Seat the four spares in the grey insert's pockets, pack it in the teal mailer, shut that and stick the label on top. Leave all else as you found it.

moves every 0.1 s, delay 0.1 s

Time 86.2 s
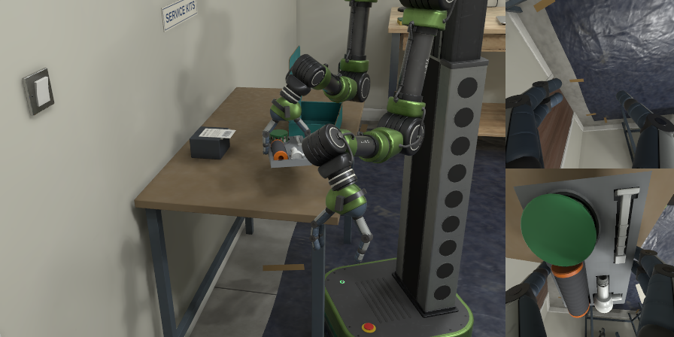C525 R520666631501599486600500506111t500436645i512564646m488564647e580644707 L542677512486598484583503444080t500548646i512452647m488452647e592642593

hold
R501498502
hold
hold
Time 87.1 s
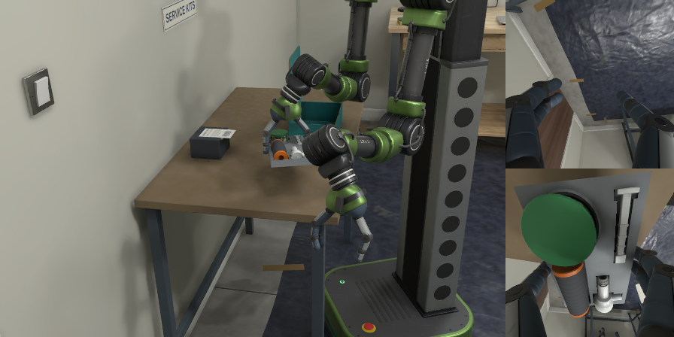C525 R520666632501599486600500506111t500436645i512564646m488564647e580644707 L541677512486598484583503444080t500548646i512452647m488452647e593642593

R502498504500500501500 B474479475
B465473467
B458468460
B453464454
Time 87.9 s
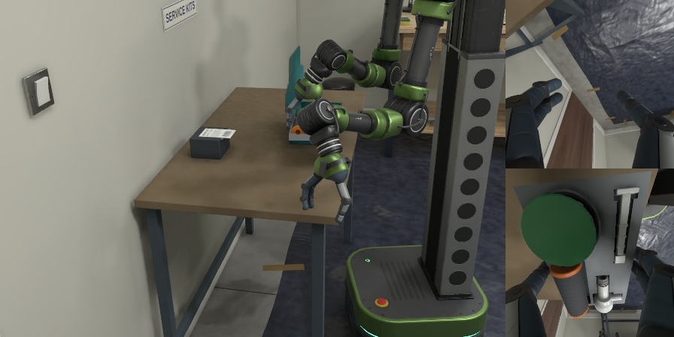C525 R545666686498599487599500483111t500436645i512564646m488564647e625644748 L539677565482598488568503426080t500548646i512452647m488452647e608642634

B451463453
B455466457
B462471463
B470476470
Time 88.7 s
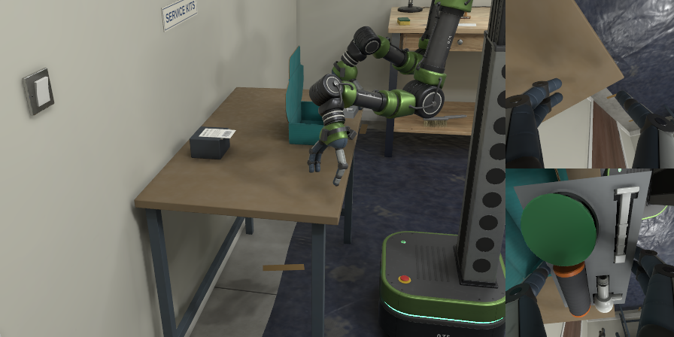C525 R575665726495599487593500464111t500436645i512564646m488564647e661644769 L546676608480598491552503415080t500548646i512452647m488452647e625642660

hold
hold
hold
hold
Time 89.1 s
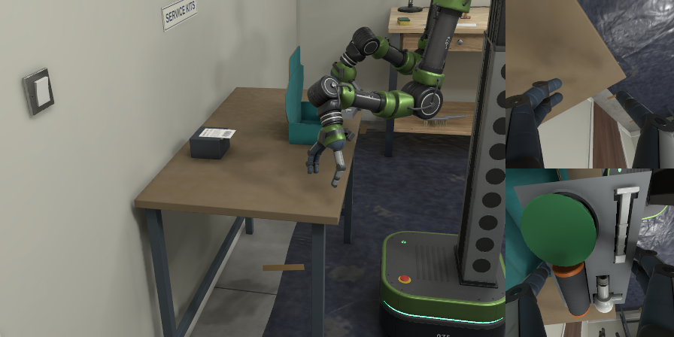C525 R574666725495599488593500464111t500436645i512564646m488564647e661644769 L545677607480598491552503415080t500548646i512452647m488452647e625642659

hold
hold
hold
R495498509500498500500 L498495512502504502500t500494500i500506500m500506500
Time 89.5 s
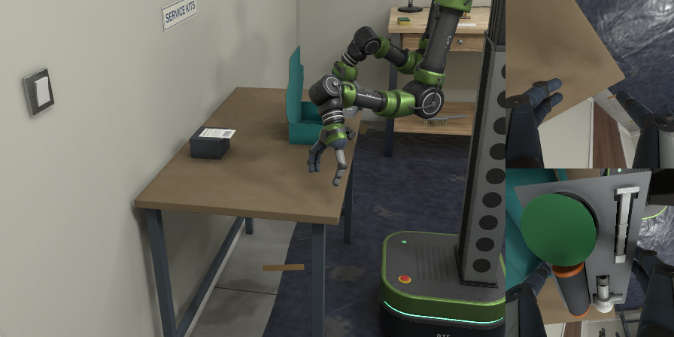C525 R575666725495599487593500464111t500436645i512564646m488564647e661644769 L545677607480598491552503415080t500548646i512452647m488452647e625642659

R489497519500496500500 L495490526504508505500t500488500i500512500m500512500
R481495532500494500500 L492484543506513507500t500488500i500512500m500512500
R475495541500492500500 L489481555508517509500t500488500i500512500m500512500
R471495545500492500500 L488479561510520509500t500499500i500501500m500501500
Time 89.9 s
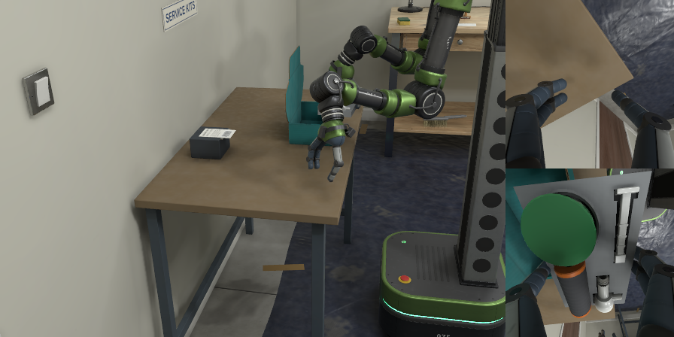C525 R571665731496599487595500469111t500436645i512564646m488564647e659644770 L543674615475597497544509411058t500538646i512462647m488463647e628643662

R471496543500492500500 L488479562511521509500t500495499i500504499m500504499
R473501534500494501500 L489480561512521509500t500495500i500505500m500505500
R476507524501496501500 L490481559513521508500t500495500i500505500m500505500
R479511514 L490482557514521508500i500504500m500504500
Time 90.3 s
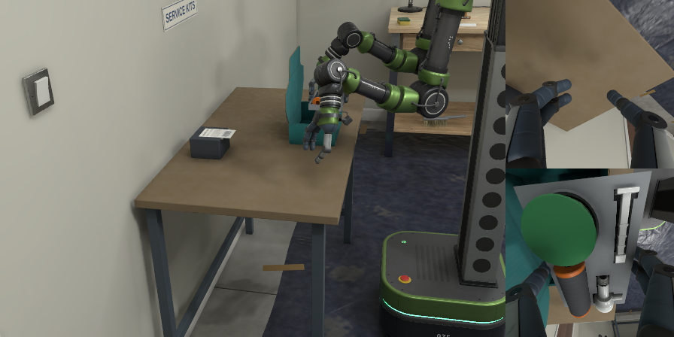C525 R562665743498599487597499476111t500436645i512564646m488564647e656643771 L539668635467593514522522405047t500532645i512468646m488468646e631643664

R483511508 L491483555514522508500t500497500
R489508505 L491484552515521507500t500499500i500502500
L492485549515521507500
L492486547515521507500t500501500
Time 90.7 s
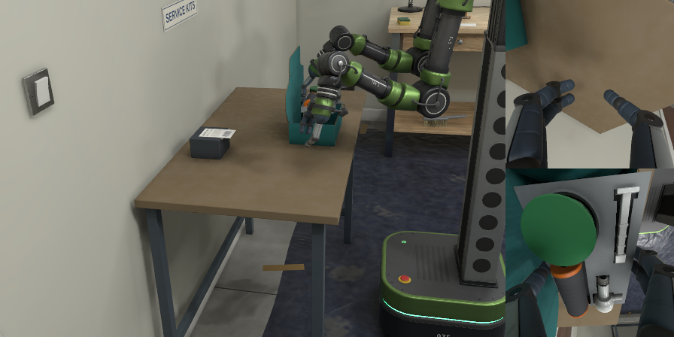C525 R556668746497599487597500477111t500436645i512564646m488564647e653643771 L536664650466588533501535407042t500529645i512470646m488470646e632643665

L493487544515521507500
R501499500 L492488542516520507500
L492489540516520507500
L492490538516520506500
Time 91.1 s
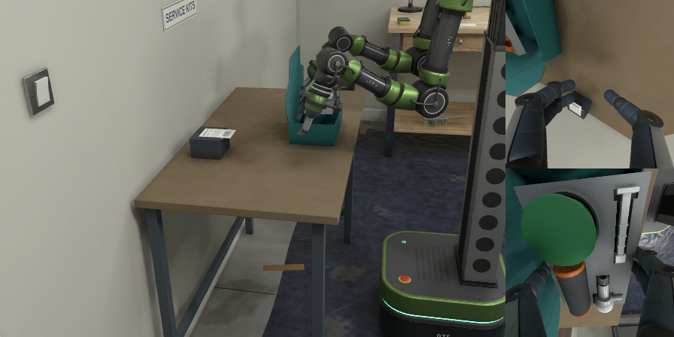C525 R556669746497599487597500477111t500436645i512564646m488564647e653643771 L533659667471577556476551417042t500530645i512471646m488471646e630643665

L492490536516520507500
L492491534516519507500
L492492533516519507500
L492493532516519507500
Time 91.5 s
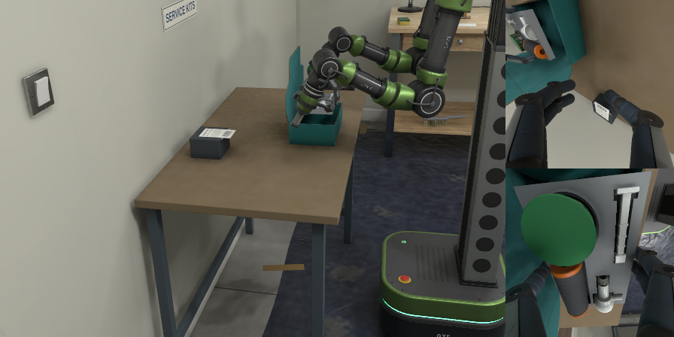C525 R556669746497599487597500477111t500436645i512564646m488564647e653643771 L530656678480564574456561434042t500530645i512471646m488471646e627643664

L492493531516519507500
L492493529517519507500
L492494528517519507500
L491494527517519507500
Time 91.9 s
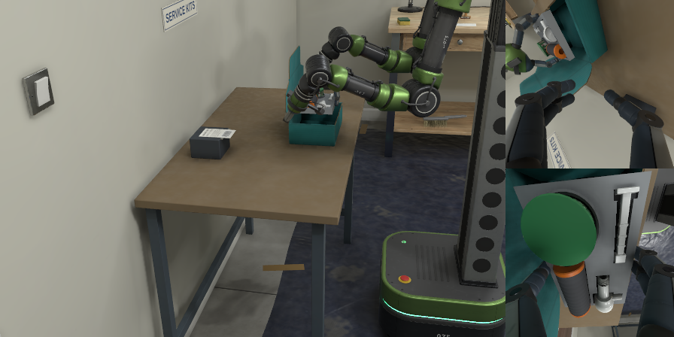C525 R556669746497599487597500477111t500436645i512564646m488564647e653643771 L528655687491551585442567453042t500530645i512471646m488471646e624642664

L491494526516518507500
L491494525516517507500
L492495524515516507500
L494496520512514506500
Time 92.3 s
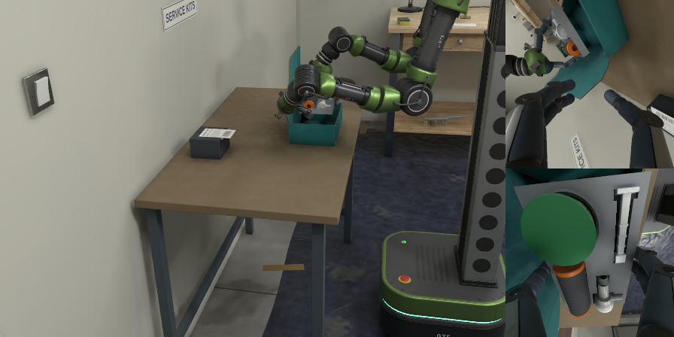C525 R556669746497599487597500477111t500436645i512564646m488564647e653643771 L525652696508533594429568482042t500530645i512471646m488471646e615639663

L496497515509510505500
L498498509506506503500
hold
hold
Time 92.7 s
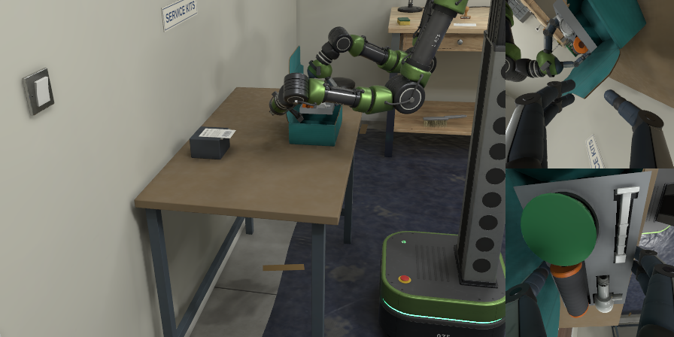C525 R556669746497599487597500477111t500436645i512564646m488564647e653643771 L523652701517524596425565497042t500530645i512471646m488471646e612638662

hold
hold
hold
hold
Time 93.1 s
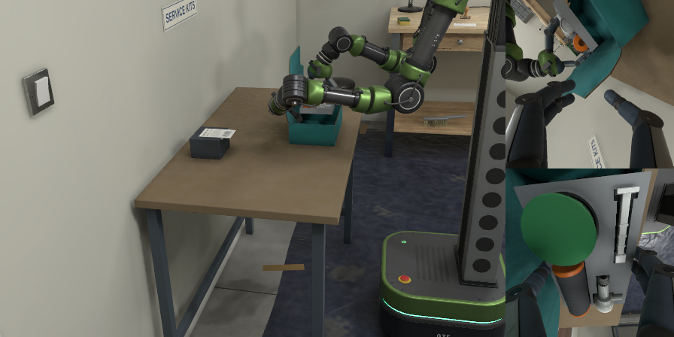C525 R556669746497599487597500477111t500436645i512564646m488564647e653643771 L523651701517524596424565498042t500530645i512471646m488471646e612638662

hold
hold
L501499501
hold
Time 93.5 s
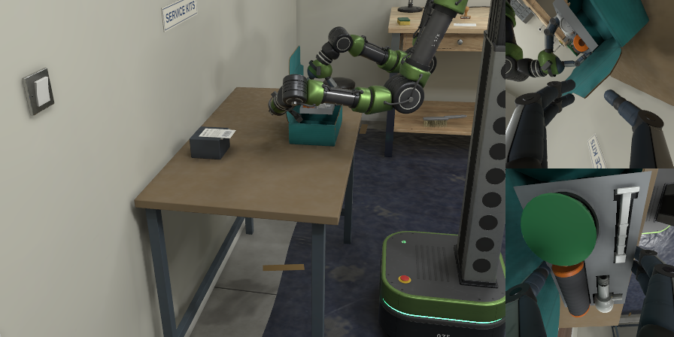C525 R556669746497599487597500477111t500436645i512564646m488564647e653643771 L523652701517524596424565498042t500530645i512471646m488471646e612638662

hold
R497504502501499500500
R494511503503499499500 L502499501
R493518504
R494524503
R497529502502500500500
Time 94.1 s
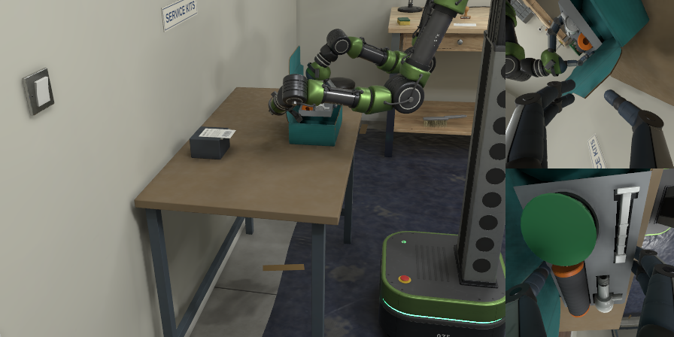C525 R554673747498599489598499478111t500436645i512564646m488564647e652642771 L523652701517524596424565497042t500530645i512471646m488471646e612638663

R499533501
R501535501
R501536500
R502533500
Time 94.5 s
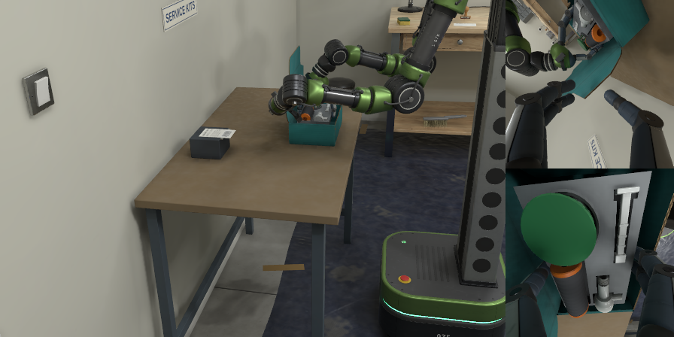C525 R553682747499600491598499478111t500436645i512564646m488564647e653643771 L523652701517524596424565497042t500530645i512471646m488471646e612638663

R502529500
R502523501
R501518501t500513502i500488502m500489502
R501511501t500504501i500496501m500496501
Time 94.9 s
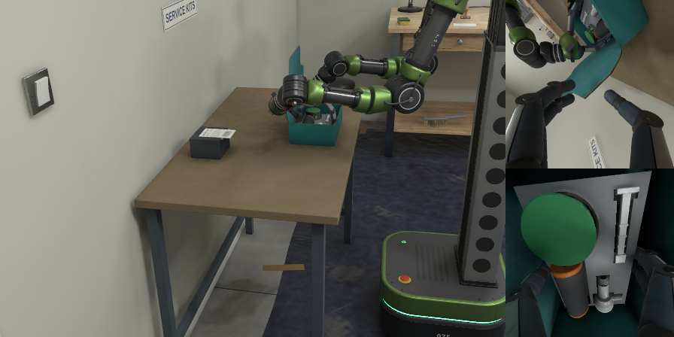C525 R553692747498600491598500478111t500436645i512564646m488564647e655643771 L523652701517524596424565497042t500530645i512471646m488471646e612638663

Rt500499500i500501500m500501500
Rt500498500i500502500m500502500
Rt500497500i500503500m500503500
Rt500497500i500503500m500503500
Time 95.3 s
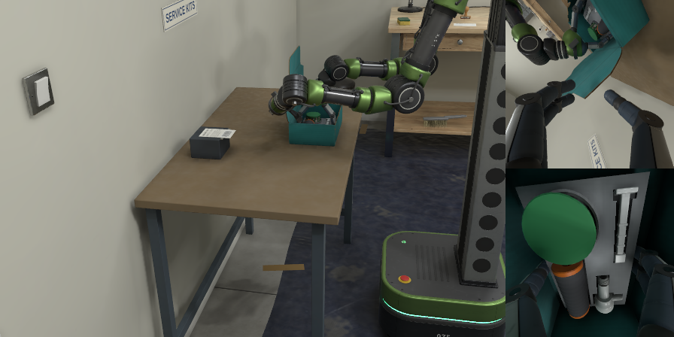C525 R553695747498600491598500478115t500434645i512566646m488566646e655643771 L523652701517524596424565497042t500530645i512471646m488471646e612638663

hold
Rm500500501
Rm500499500
hold
Rt500499500
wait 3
R501490500t500499500 L497498489501501499500
R501481500 L494496480501501497500
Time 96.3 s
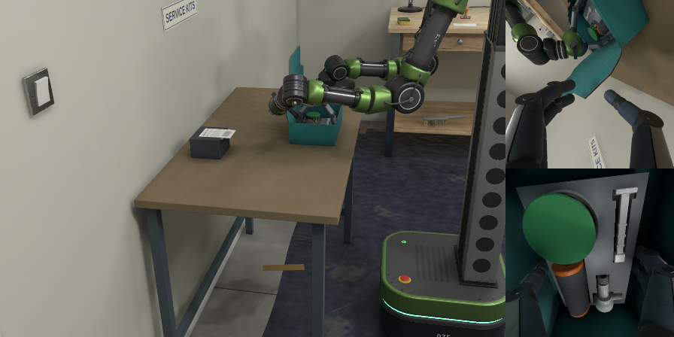C525 R553695747498600491598500478120t500431645i512569646m488568646e655643771 L523651701517524596424565498042t500530645i512471646m488471646e611638662

R501473500t500499500 L500494484500501498500
R500468500t500504500i500495500m500495500 L508494497498500500500
R501463501t500511500i500487500m500488500 L511498511
R501459501t500511500i500487500m500488500 L508502519499499502500
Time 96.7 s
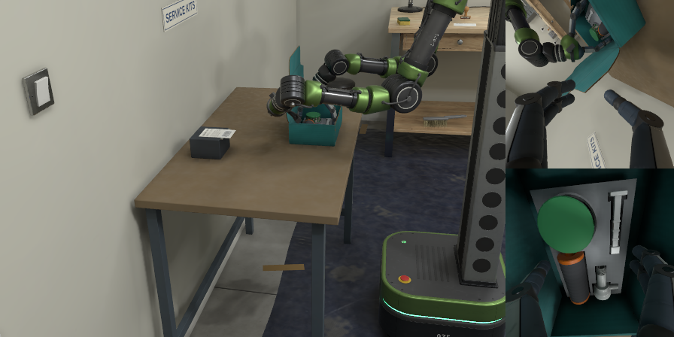C525 R553687747498600491598500478115t500433646i512566646m488565647e654643771 L523650697518524595426567498042t500530645i512471646m488471646e611637661

R503456501t500511500i500487500m500488500 L504503516
R505454500t500511499i500487500m500488500 L502503510500500501500
R508450497500499501500t500511499i500487500m500488500
R512446495500498502500t500511500i500487500m500488500
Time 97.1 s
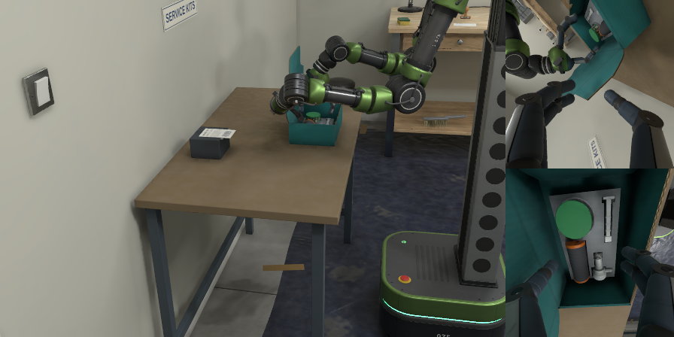C525 R554673747498600491598500478085t500447645i512550646m488550647e652642770 L524651702518524595425566497042t500530645i512471646m488471646e612638663

R516443492500497504500t500513500i500487500m500488500 L501499501
R517442491501497505500t500513500i500488500m500488500
R516442489501497506500t500512500i500488500m500488500
R513442488501496507500t500512500i500488500m500488500
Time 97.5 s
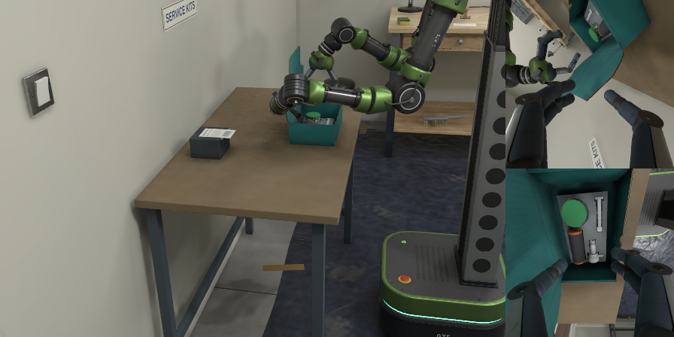C525 R558656744494599491598505481056t500462645i512535646m488536647e651642769 L524651702518524595425566497042t500530645i512471646m488471646e612638663

R509442487500497508500t500512500i500488500m500488500
R504442485499497509500t500502500i500499500m500499500
R497443485498498509500t500507498i500495499m500495499
R490444484497499510500t500502500i500500501m500499500
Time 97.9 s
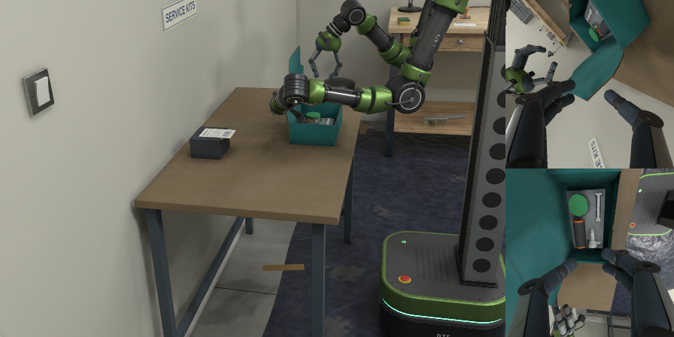C525 R560640741486599491598512484035t500473645i512525646m488525647e648641767 L524651702518524595425566497042t500530645i512471646m488471646e612638663

R481448485496501509500t500507499i500495499m500494499
R473452486495502509500t500501501i500498500m500498500
R463459488494503508500t500502500i500497500m500497500
R456467491493504506500t500507498i500493499m500494499
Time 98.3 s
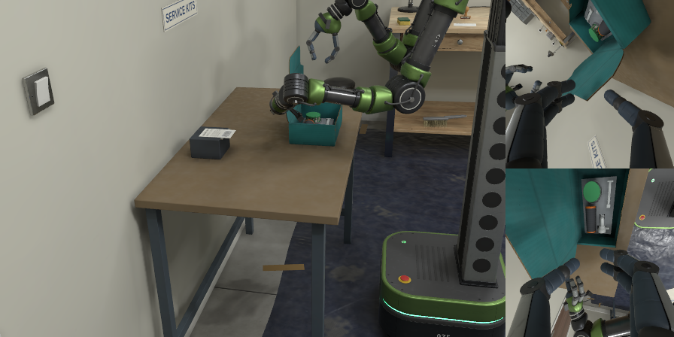C525 R553622735476596487596522483029t500477645i512522646m488523646e635636761 L524651702518524595425566497042t500530645i512471646m488471646e612638663

R450477495492505503500t500501500i500499500m500499500
R448486499492506501500t500499501i500501501
R453493502493505500500i500503501
R463496503494504500500m500502501
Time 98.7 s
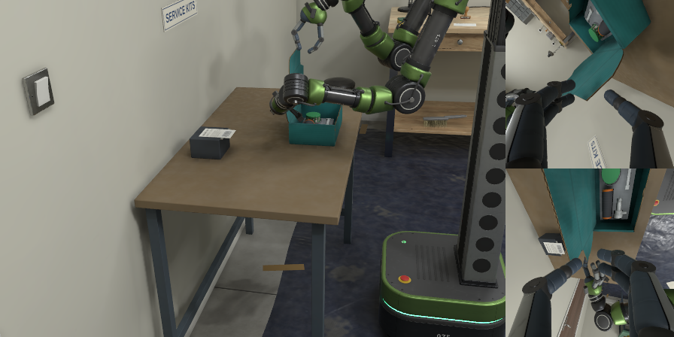C525 R538615733472594481594523476025t500478645i512520646m488521646e624630759 L524651702518524595425566497042t500530645i512471646m488471646e612638663

R477498503496503500500
hold
hold
R500499501
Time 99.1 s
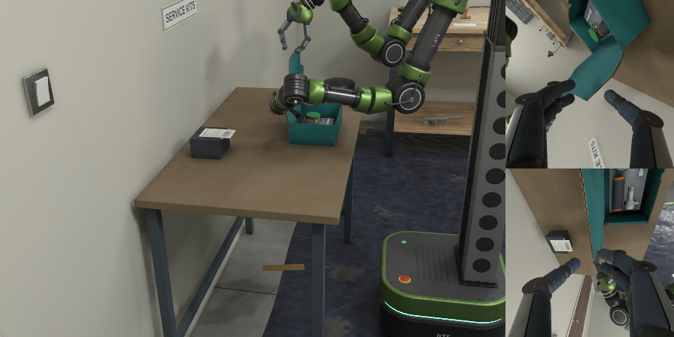C525 R530615733472593478594522472027t500477646i512521647m488522647e620628759 L524652702518524595425566497042t500530645i512471646m488471646e612638663

hold
hold
R501507501 L503502515
R501515501 L506506529
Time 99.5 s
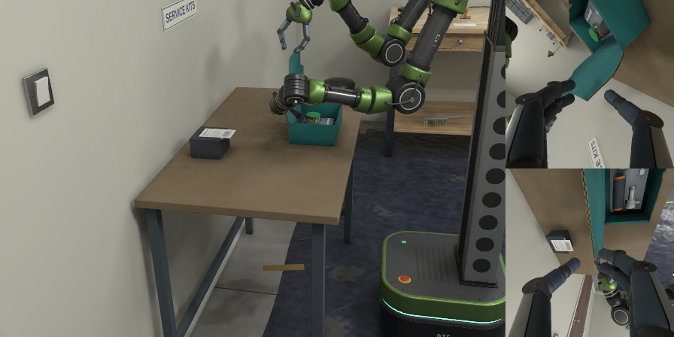C525 R529615733471593478593522472027t500477646i512521647m488522647e620628759 L524652702518524595425566497042t500530645i512471646m488471646e613638663

R502522501 L508509541
R503525501 L508510544
R503523500 L508510542500499498500
R504521500 L508508537499498495500
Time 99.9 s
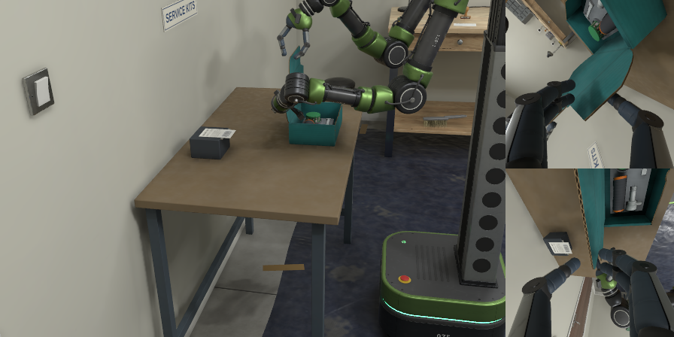C525 R530621734471593478593522472027t500477646i512521647m488522647e623630760 L526654713518524595425566497042t500530645i512471646m488471646e615639666

R505514499500501501500 L506506527498497488500
R508508499 L505504517497496483500
R511502498 L503502509496495480500
R515500497500500500500 L503501505496495481500
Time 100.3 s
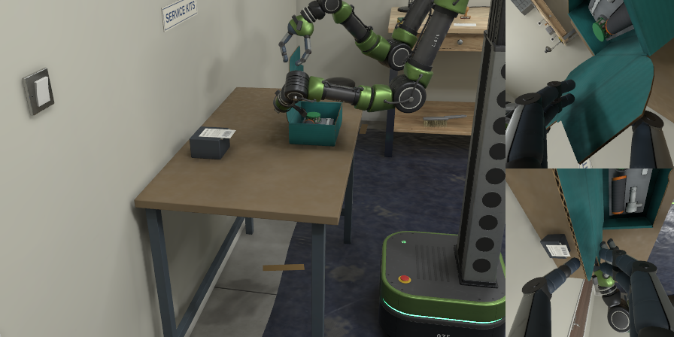C525 R531626733471593478593523471027t500477646i512521647m488522647e628633761 L528657722518524595436576493042t500530645i512471646m488471646e615639669

R521501496
R528502494 L502500501498498493500
R532505494
R533509493
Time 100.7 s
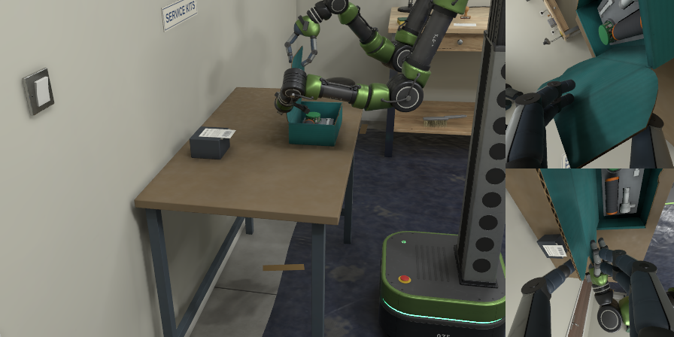C525 R537626732471593479593523471029t500475646i512521647m488522647e631634761 L528657722518524595445583489043t500530645i512471646m488469646e614639669

R531516494 L500499501m500502500
R527522494t500505499 Lm500503500
R523528496 Lm500504500
R518532497t500507499 Lt500499500
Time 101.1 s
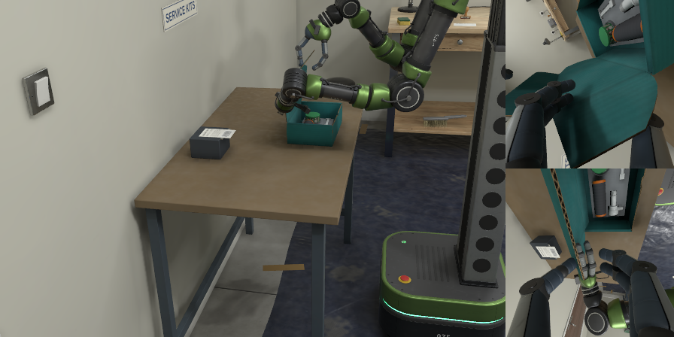C525 R547631729470593479593523471031t500474646i512521647m488522647e641638763 L529657722518525595445583489044t500531646i512471646m488469647e614639669

R512535499t500507499 Lm500505500
R507536500t500507498
R504528500 Lm500505500
Rt500506498 Lm500506500
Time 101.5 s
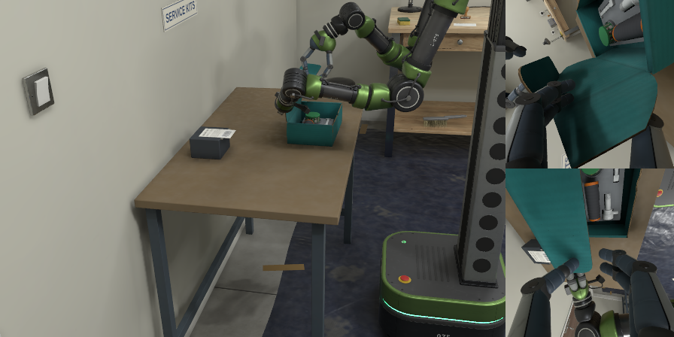C525 R549640729470593479593523471028t500477645i512522647m488522647e647641765 L528657722518525595445583489043t500531646i512471646m488469647e614639669

hold
R501504500t500502500 L501499501500500499500m500505499
Rt500500501
Rt500499501
